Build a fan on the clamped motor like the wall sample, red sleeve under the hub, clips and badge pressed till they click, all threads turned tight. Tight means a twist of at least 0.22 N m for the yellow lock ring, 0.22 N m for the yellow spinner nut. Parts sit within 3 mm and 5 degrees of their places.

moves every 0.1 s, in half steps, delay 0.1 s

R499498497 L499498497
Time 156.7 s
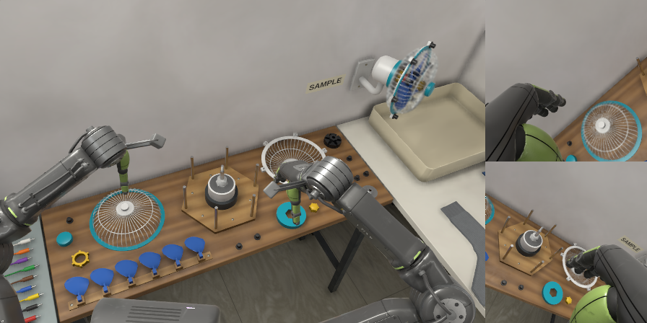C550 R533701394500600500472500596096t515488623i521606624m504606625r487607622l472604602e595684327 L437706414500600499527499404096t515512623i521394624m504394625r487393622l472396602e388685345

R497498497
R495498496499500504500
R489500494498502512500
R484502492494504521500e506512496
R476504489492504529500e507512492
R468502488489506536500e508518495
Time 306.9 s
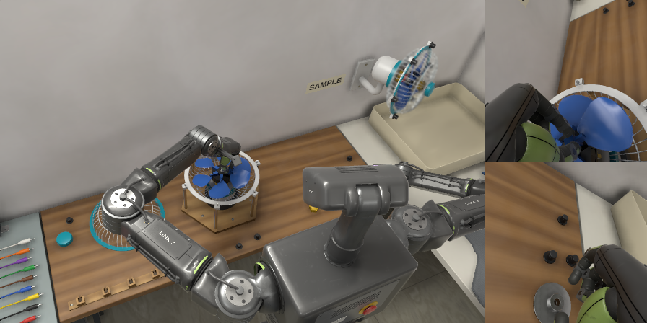C550 R628801483499600500499500600022t516521607i517573607m506544574r490540566l478539560e681721411 L501763467500600499441499420000t515464624i516445625m506455563r490458556l478458551e442707387

L499498496502500501500
Lt502486495i502513495r499499500
hold
hold
L499498497
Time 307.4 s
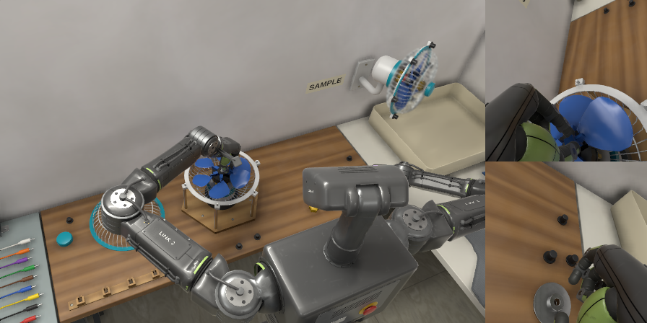C550 R628801483499600500499500600022t516521607i517573607m506544574r490540566l478539560e681721411 L501763467500600500441500420000t515464624i516444625m506455563r489457556l478458551e442707387

L498498495
hold
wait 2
L499498497500496500500
L501500498503490499500
L503504499503490499500
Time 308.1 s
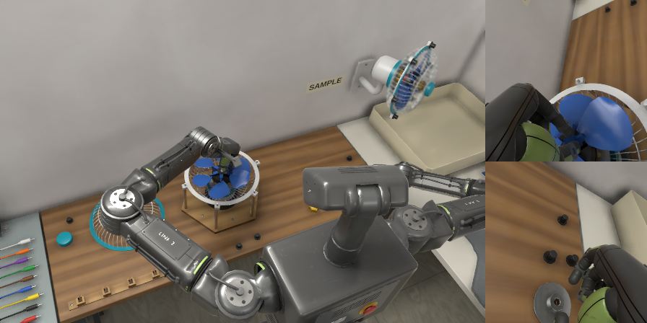C550 R628801483499600500499500600022t516521607i517573607m506544574r490540566l478539560e681721411 L500763466500600500442500418000t515464624i516444625m506455563r489457556l478458551e441707386

L501506498
L499508497500498500500
L499510497
L499510497
L499510497
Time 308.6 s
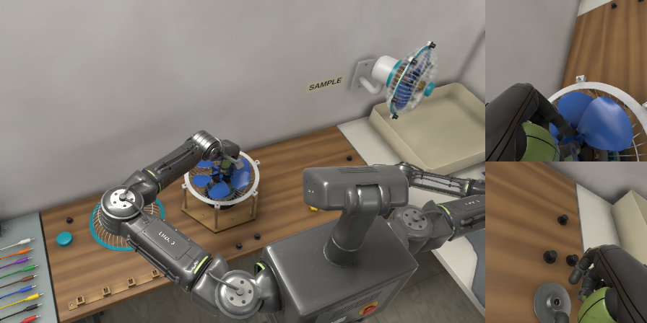C550 R628801483499600500499500600022t516521607i517573607m506544574r490540566l478539560e681721411 L501765466500600501446500416000t515464624i516444625m506455563r489457556l478458551e441707386

L499508497
L499508497
L499508497
L499510497
L499508497500502500500
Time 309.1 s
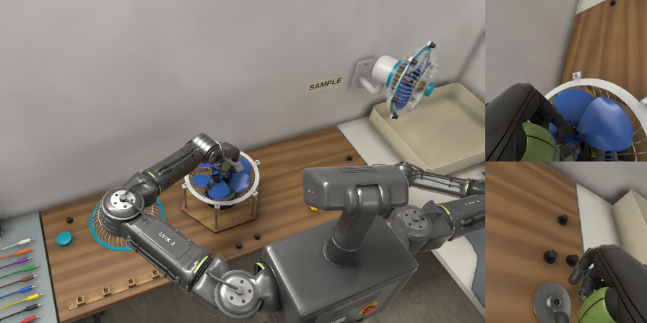C550 R628801483499600500499500600022t516521607i517573607m506544574r490540566l478539560e681721411 L501768466500600500446500416000t515464624i516444625m506455563r489457556l478458551e441709386

L499508497
L499506497
hold
hold
R498506499t501505500i501495500 L499500497t501493498i501507498
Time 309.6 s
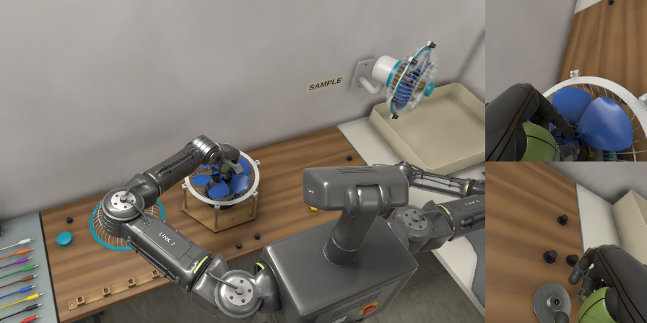C550 R628801482499600500499500600022t516521607i517573607m506544574r490540566l478539560e681721411 L501770466500600501445500417000t515464624i516445625m506455563r489457556l478458551e441710387

R499516502 L499498497t500501500i500501500
R500522500 Lt500502500i500498500
R498522499i500495500 Lt500504500i499496500
R499520497t500501500 L499498497t500503500i499495500
R499514497t499497500i500495500 L499494497
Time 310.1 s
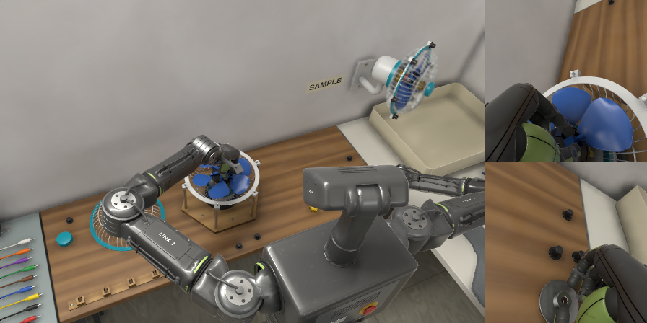C550 R628806483499600500499500600014t517526607i517567608m506544574r490540566l478539560e680721414 L501770466500600500445500417003t515467624i516443625m506455563r489457556l478458551e441710387

Ri501495500 L499478497t500499500
Ri501495500 L496460492500498500500t500499500i499497500m500500502r500501502l500501501
Rt500498500i500495500 L485450476500494500500t501500500m500501505r500503503l501502503
Ri500495500 L473452456500488500500t500501500m500501504r500502506l501502506e478466456
Ri500495500 L455460437500480500500i500499500m500501507r500500505l500500504
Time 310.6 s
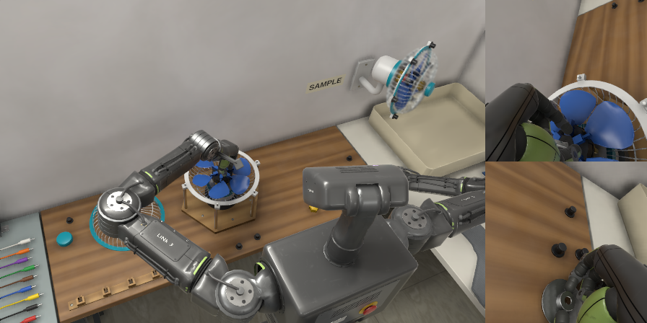C550 R628808483499600500499500600014t516523607i518560608m506544574r490540566l478539560e680721415 L499762463500600500448500415006t515468624i515437626m506456566r490459558l478460553e440707384

Ri500495500 L437472426500476500500m500500504r500500504l500500503
Ri500495500 L419488430500472500500m500499504l500500502
Rt500501499i500499499 L405502438498472499500m500500502r500500502
Rt501505498i501497497m500500499r500500499l501500499 L398512448498472499500m500500502r500500502l501500502e471516409
R498496499t501509497i501494495m500500497r500500497l501500497 L395516455500472500500m500500502r500500502e480514414
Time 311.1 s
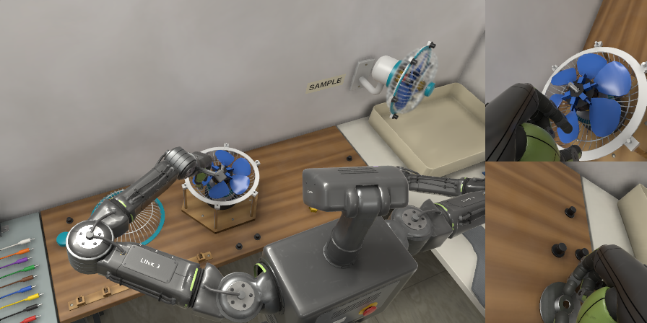C550 R628807483499600500499500600012t516522607i519556608m506544574r490540566l478539560e680721415 L479758446500600500469500405007t515469624i515437626m506456572r490459564l478460558e430705362

R494484498t501510497i502492495 L394518457500472500500m500500502l501500501
R481468495t500508497m500500497r500500497 L394520459497472501500r500501501
R447454494m500500497r500500497l501500497 L395518460497470501500l500501501
R414446492t499504496m500500497 L399516461500470500500
R393446491500498500500t500504496m500500497r500500497 L421514471500476500500
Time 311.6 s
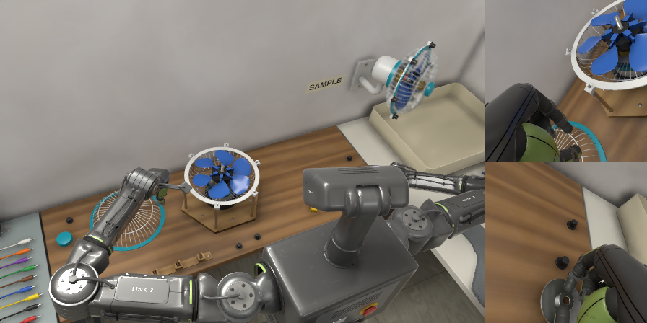C550 R621801482499600500499500600008t517528607i520559609m506544570r490540562l479539556e679721416 L451763435500600499496499400007t515469624i515437626m507457574r490460566l479461559e427710340

R383448489m500500497r500500497l500500498 L445512480500484500500
R378450490500496500500 L474506490499492502500
R381452489500494500500m500500497r500501497l500500498 L492500497
R381452489500494500500
R381452487500494500500 L501498498500500500500
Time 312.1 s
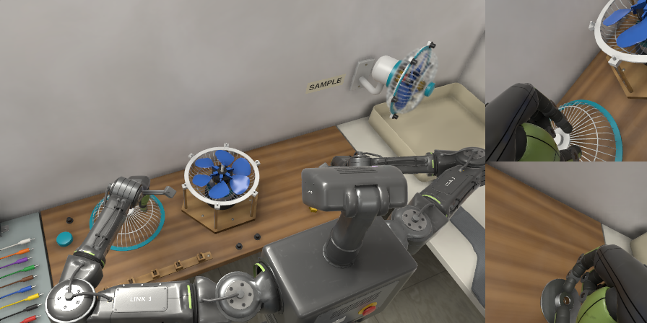C550 R589787479500600500496500600008t517528607i520559609m506544565r490540558l479539553e666718438 L441766432500600499506499400007t515469624i515437626m507457574r490460566l478461560e427713333

R381452489500492500500m500501498r499501499l500501499e397476580 L501498498
R381450489500490500500e392468569
R379450488500490500500
R381452487500490500500r500502499l500501499
R383454487500490500500
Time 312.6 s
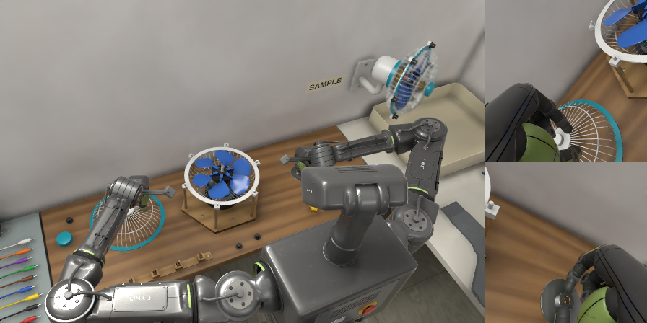C550 R557775476500600500488500599009t517528607i520559609m506545563r490541557l478540552e638712458 L441766432500600499506499400007t515469624i515437626m507457574r490460566l478461560e427712333

R381452489499490502500e387472525
R383452489499490502500e386472514
R381454489502490501500e387474506
R381458487502492501500e388478498
R381462487499492502500e389482489
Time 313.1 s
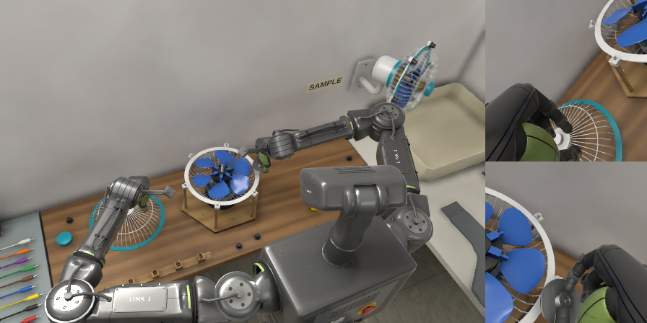C550 R527764474501600500480500598009t517528607i520559609m506545563r490543556l478541551e607705464 L441766432500600499506499400007t515469624i515437626m507457574r490460566l478461560e427713333

R385472488
R395486490501498503500
R426506492
R459518496
R485514499
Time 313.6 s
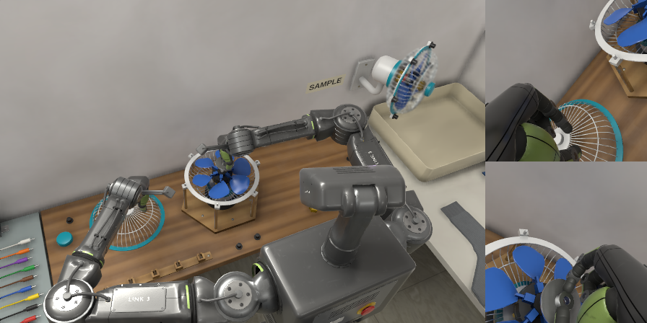C550 R497760470500600500476500597009t517528607i520559609m506545563r490543556l478541551e581704460 L441766432500600499506499400007t515469624i515437626m507457574r490460566l478461560e427713333

hold
hold
hold
hold
hold
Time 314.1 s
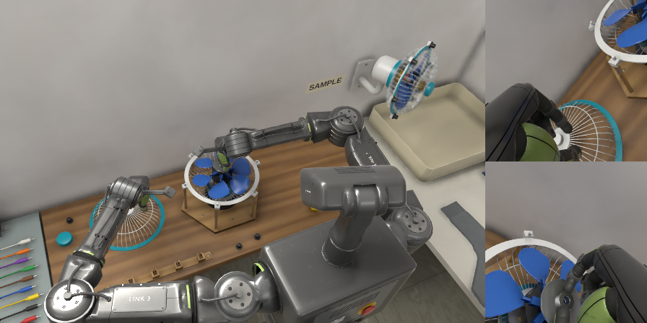C550 R496761470500600500476500597009t517528607i520559609m506545563r490543556l478541551e578706459 L441766432500600499506499400007t515469624i515437626m507457574r490460566l478461560e427713333

R504498499 L504498499
R506498500 L506496500
hold
hold
L503498499
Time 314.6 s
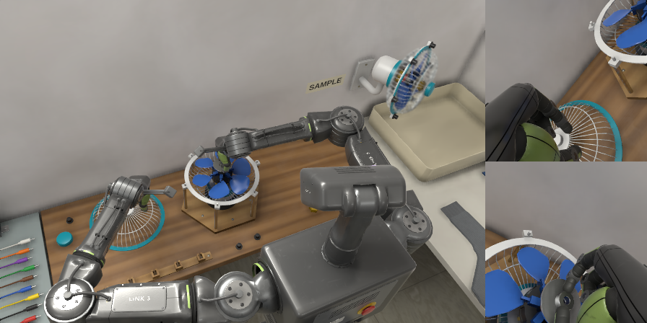C550 R497761471500600500476500597009t517528607i520559609m506545563r490543556l478541551e579706459 L441765432500600499506499400007t515469624i515437626m507457574r490460566l478461560e427713333

hold
R502498501
R504500501501500504500
R504502501500500506500
R504506501
R503508499
R503508499
R503508499
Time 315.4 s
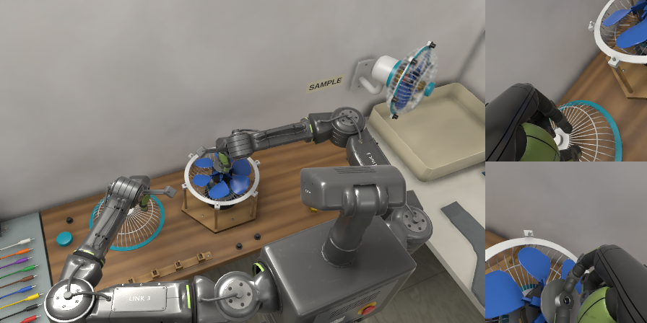C550 R496763471497600500476499597009t517528607i520559609m506545563r490543556l478541551e580707460 L441766432500600499506499400007t515469624i515437626m507457574r490460566l478461560e427713333

R503508499
R503508499
R503508499
R503508499
R503508499
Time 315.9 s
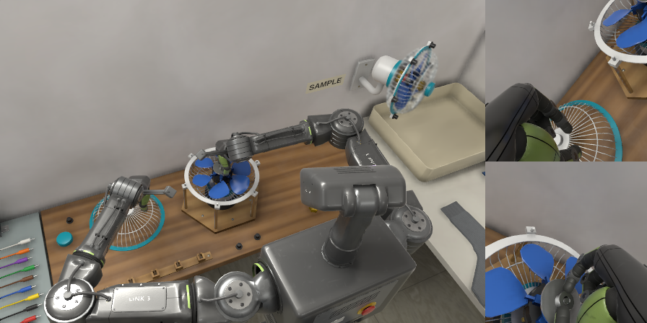C550 R496766471497600500476499597009t517528607i520559609m506545563r490543556l478541551e580709460 L441766432500600499506499400007t515469624i515437626m507457574r490460566l478461560e427713333

R503508499
R504508499
R504506499e496498499
R503502499
hold
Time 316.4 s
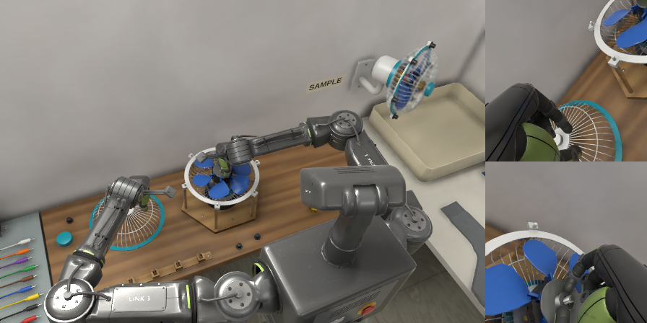C550 R497769471497600500476499597009t517528607i520559609m506545563r490543556l478541551e580710460 L441766432500600499506499400007t515469624i515437626m507457574r490460566l478461560e427713333

hold
Rt501503498i501491495
Rt500501499i500497498
R503496499t500499500i500501500
Rt500496500i500503500
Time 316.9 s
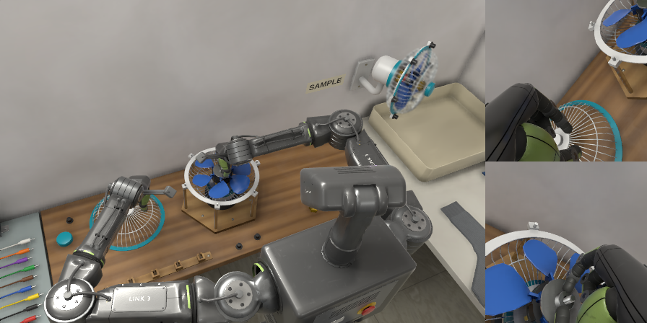C550 R496769471497600500476499597009t517528607i520559609m506545563r490543556l478541551e579710460 L441766432500600499506499400007t515469624i515437626m507457574r490460566l478461560e427713333

Rt499494500i500505500
R503492499t499491501i499512499m500499505r500498504l500500503
R504480499t500497500i498509499m500498507r500499504l500499503
R504468499t500502499m500498508r500498507l501498506
R503462499i498500499m500500506l500499504
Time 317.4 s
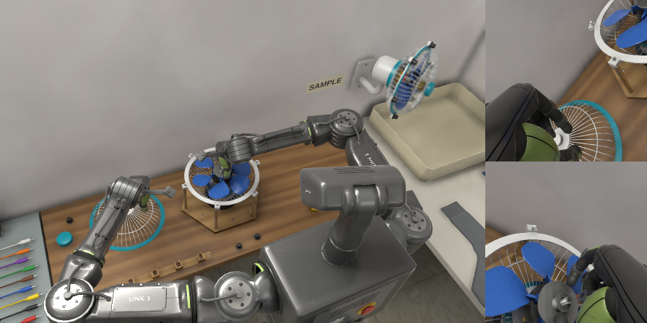C550 R497766471497600500476499597022t517520608i518570608m506543568r490541559l478541554e580709460 L441766432500600499506499400007t515469624i515437626m507457574r490460566l478461560e427713333

R503462499t500503499m500501504r500500504l500500503
R503474499r500500502l500500502
Rm500500502r500500502
Rm500500501
Rr500500502l501500501
hold
Rt501498504i500504506m500500504
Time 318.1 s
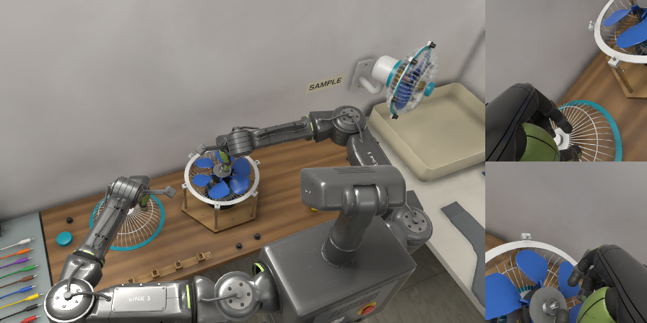C550 R497760471497600500476499597017t517524606i517570608m506544574r490541565l478539559e580706460 L441766432500600499506499400007t515469624i515437626m507457574r490460566l478461560e427713333

Rt501489513i501515515m499504522
Rt501476517i502527516m498527543
Rt498470513i506527511m500552546
Rt500474505i506520503m501556529
Rt498486499m502537508
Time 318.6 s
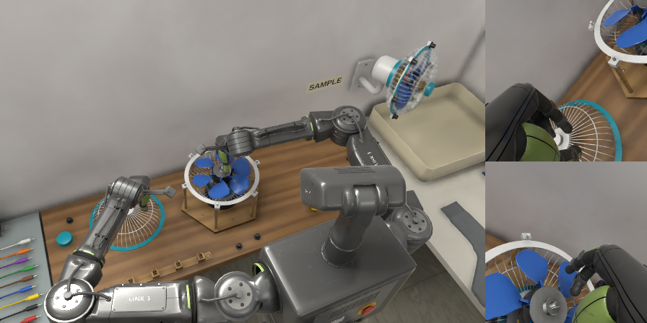C550 R496760471497600500476499597063t517503624i519596625m504566617r490541566l479539559e580706460 L441766432500600499506499400007t515469624i515437626m507457574r490460566l478461560e427713333

Rt499494499i502504499m501518500
Rm500507499
Rm500504500
hold
Lt500503501i500497501
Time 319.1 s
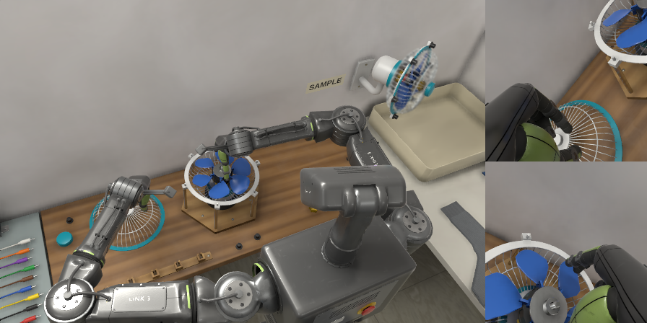C550 R496760471497600500476499597096t516488623i524606624m506606625r490541566l479539559e580706460 L441766432500600499506499400007t515469624i515437626m507457574r490460566l478461560e427713333

Lt500513503i499485502
Lt500528502i499470501
Lt500537499i500464498
Lt500532497i501472496
Lt500519496
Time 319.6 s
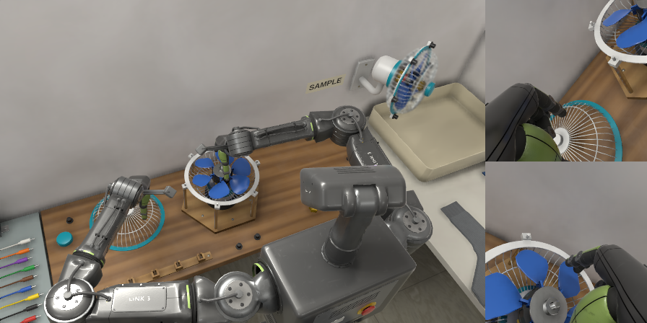C550 R496760471497600500476499597096t515488623i524606624m506606625r490541566l479539559e580706460 L441766432500600499506499400046t515493627i514409627m507456574r490460566l478461560e427713333

hold
hold
R527496495t500505501i500498501m500498500 L488504510500494500500t500496501i500502501
R555496490500498500500t500516501i500488501m500488500 L472514524500490500500t500485501i500512501
R588496487500496500500t499516501e579490518 L455532537500486500500t500484499e499496538
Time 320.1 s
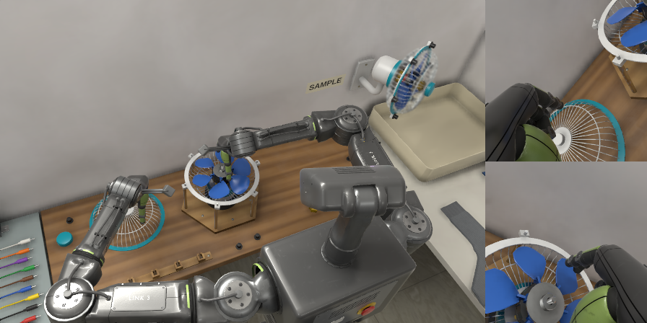C550 R500760470497600500476499597096t516490624i524605625m506605625r490541566l479539559e582706460 L439767433500600499509499400068t515510623i515397625m507456574r490460566l478461560e427713334

R612500483500494500500t499513500i500488500m500489500e600492517 L441550547499486502500t500487496i499512497
R624508481500488500500t500512500i500489500m500488500e617500513 L432562546499488502500t500490490i499511489
R626518480498482499500t500507500i500488500m500488500e628508504 L434568540502492501500t501489484i501513482
R622532480499474497500t500507500i500489500m500488500e634518493 L449558530502494501500t501489486i501511485
R617540483499468497500t500507500i500499500m500500499r500500499e639526480 L467540520t499498498i500499501
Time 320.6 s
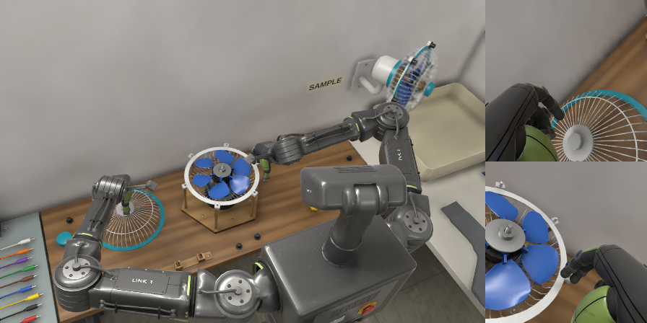C550 R530763466497600500465499594059t515511624i523584625m506585626r490541566l479539559e610705464 L423782445500600499519499402033t516487612i516421612m507456574r490460566l478461560e427714346

R612548485499464497500t500503500i500497500m500496500r500499500e636532466 L486518510t500495498i500502501m500500499r500499499l501499498
R608556488501462498500t500504500i500497500r500500499 Lt500499499i500499500m499500500r500499500l501500500
R604566489501464498500t500499500i500497500m500496500r500499500 Lt500496497i501505495m500500499r500500499l501500499
R600574489501468498500t500505500i500498500r500500499 Lt500495498i501506496m500500497r500500497l500500498
R592582493501474498500t500498500i500501500r500500501 Lt500499499i500502498m500500501r500500501l500500501
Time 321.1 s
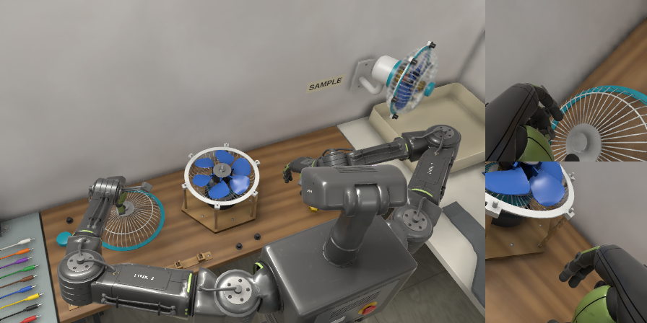C550 R558779463499600500437499578049t515515624i523579625m506580625r490540566l479539559e647714454 L419786446500600499520499402026t516482608i516424609m506456573r490460565l479461559e427715350

R582584496501478498500 Lt500497498i500501498m500500501r500500501l500500501
R563570497500484500500 Lt501502500i500498500m500500502r500500502
R546550497500490500500 Lt500502500m500500501
R522524497
R507506498 Lt500501500
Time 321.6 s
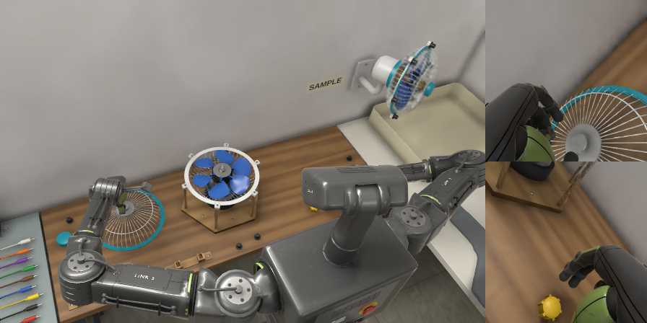C550 R576797462500600500425500567051t515514624i523580625m506580625r490540566l479539559e665721439 L420786447500600499520499402025t516481607i516425608m506457574r490460566l479461559e427716350

hold
hold
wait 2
R498498499
R496498499
hold
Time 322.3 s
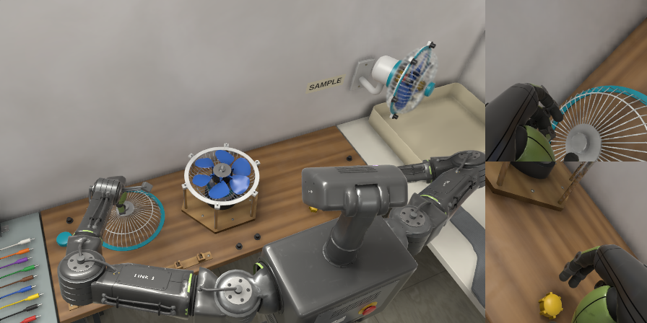C550 R576797463500600500426500567051t515514624i523580625m506580625r490540566l479539559e665722438 L420786447500600499520499402025t516481607i516425608m506457574r490460566l479461559e427716350

hold
hold
R505512498500492500500t500505500i500495500m500495500
R507524498500486500500
R505528498500490500500t500505500i500495500
R501524498t500504500i500495500m500495500
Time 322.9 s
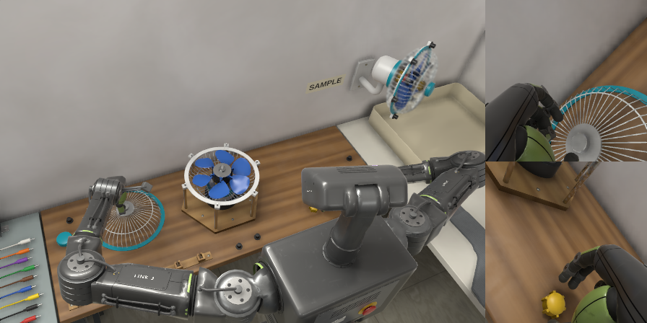C550 R576799462500600500423500564047t515516624i523578626m506577625r490540566l479539559e665722438 L419786446500600499520499402025t516481607i516425608m506457574r490460566l479461559e427715350

R501514498t500504500i500495500m500495500
Rt500504500i500495500
Rt500504500i500495500m500495500
Rt500504500i500495500m500495500
Rt500504500i500495500
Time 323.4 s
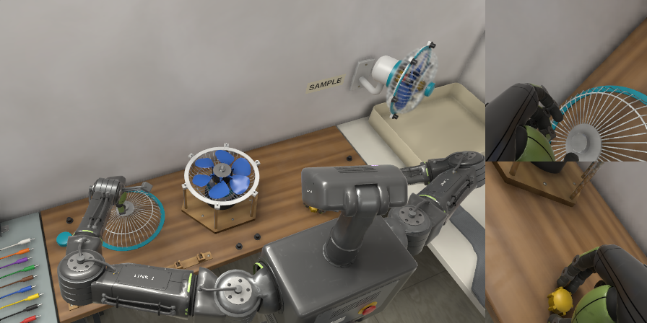C550 R576803462500600500421500562032t515523624i523569626m506570625r490540566l479539559e664723439 L419786447500600499520499402025t516481607i516425608m506457574r490460566l479461559e427715350

Rt500504500i500495500m500495500
Rt499500500i500497500m500495500
R500494500t500504499i500497499m500499499r500500499
R494476500t501514497i499494498m500496498r500500497l500500499e498484506
R483452500t502523493i499491497m500493496l500500497e495478509
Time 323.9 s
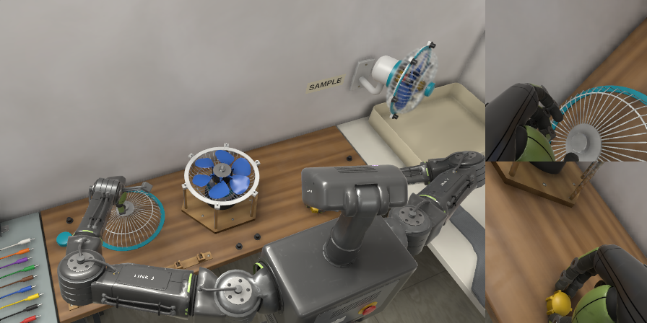C550 R576803462500600500421500562026t515524625i524565626m506565625r490540566l479539559e664723439 L419786447500600499520499402025t516481607i516425608m506457574r490460566l479461559e427716350

R456430503t502524492i499489496m500491496r500500497
R430418506t502523493i498488496m500489496r500500497
R409414510r500500497l501501498
R400416511r500500497l501501498
R400422511500498500500t503522493r500500497l501501498e409454558
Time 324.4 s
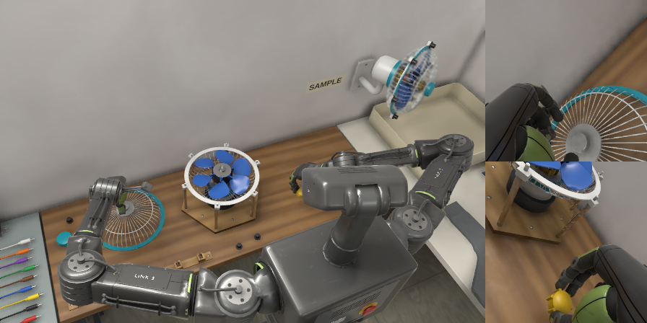C550 R559783464500600500421500562023t515527624i524565625m506565625r490540561l479540555e655717448 L419786447500600499520499402025t516481607i516425608m506457574r490460566l479461559e427716350

R399424508500496500500l500500498
R399426508502494501500r500501497l500500498
R397430509502492501500
R392434512500492500500l500501498e397460524
R390440511499492502500e396460516
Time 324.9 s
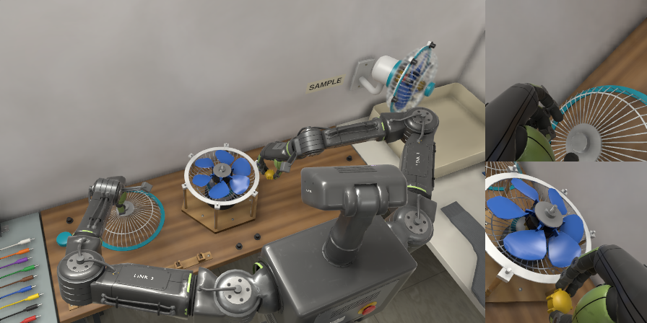C550 R534766467500600500419500558023t515527624i524565625m506565625r491541558l479540553e629705460 L419786446500600499520499402025t516481607i516425608m506457574r490460566l479461559e427715350

R388444510501492503500r499501499
R390450509501494503500
R402470507502496501500
R421492506502496501500r500501499
R450516503
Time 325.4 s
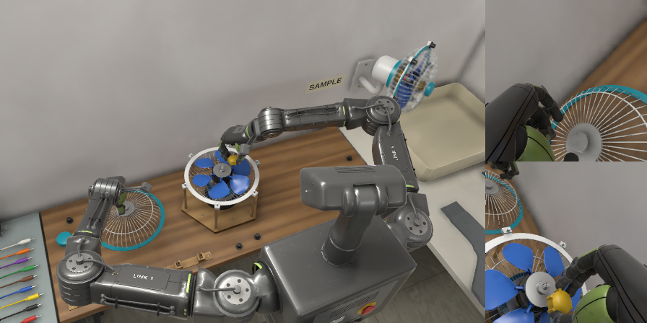C550 R502753469500600500415500553023t515527624i524565625m506565625r490542557l478541551e601698462 L419786446500600499520499402025t516481607i516425608m506457574r490460566l479461559e427716350

R476528502
R496522501
hold
hold
hold
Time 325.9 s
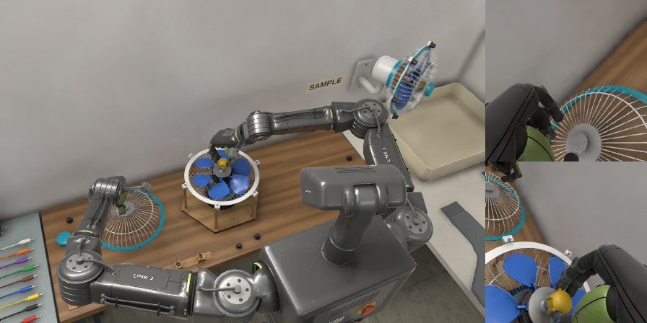C550 R496757470500600500415500552023t515527624i524565625m506565625r490542556l478541551e594701462 L419786447500600499520499402025t516481607i516425608m506457574r490460566l479461559e427716350

hold
hold
R504498499
hold
R504498499
hold
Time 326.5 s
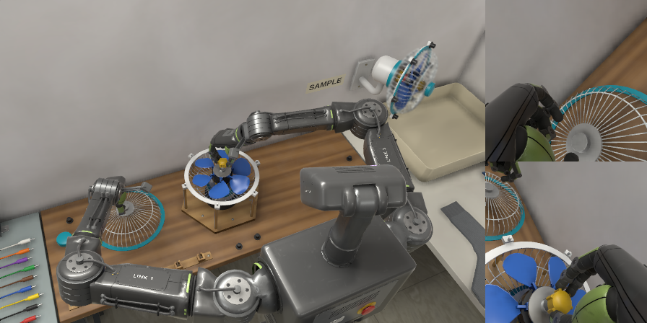C550 R496757470500600501415499552023t515527624i524565625m506565625r490542556l478541551e594701462 L419786446500600499520499402025t516481607i516425608m506457574r490460566l479461559e427716350

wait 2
R503500499499500502500
R502502501500500506500
R502504501
R503506499
R501508498e496498499
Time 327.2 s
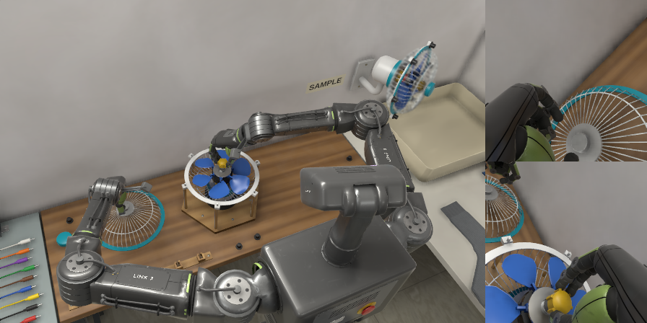C550 R496758470497600500415497552023t515527624i524565625m506565625r490542556l478541551e595703463 L419786446500600499520499402025t516481607i516425608m506457574r490460566l479461559e427716350

R501508498
R503506499
R504506499
R504506499
R504506499
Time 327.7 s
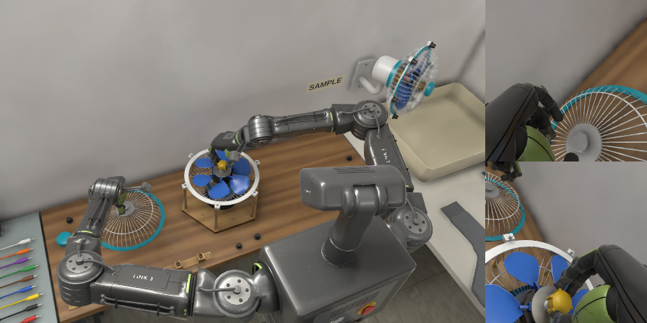C550 R496760470497600500415497552023t515527624i524565625m506565625r490542556l478541551e595703463 L419786446500600499520499402025t516481607i516425608m506457574r490460566l479461559e427716350

R503504497
R503496499
hold
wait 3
R505498498
R505498498500504500500
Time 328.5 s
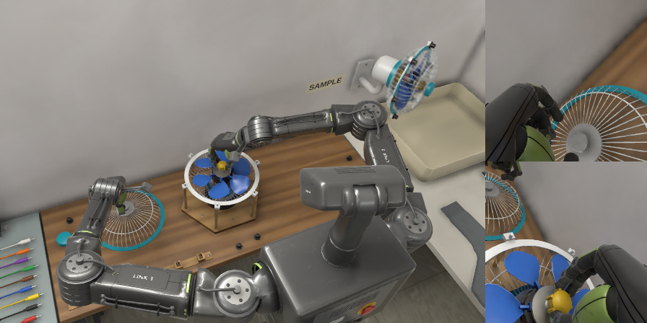C550 R496761470497600500415497552023t515527624i524565625m506565625r490542556l478541551e595703463 L419786446500600499520499402025t516481607i516425608m506457574r490460566l479461559e427716350

R505498498500528500500
R505498498500556500500
R505498498500584500500e442478483
R505498498500604500500
R505498498501614498500
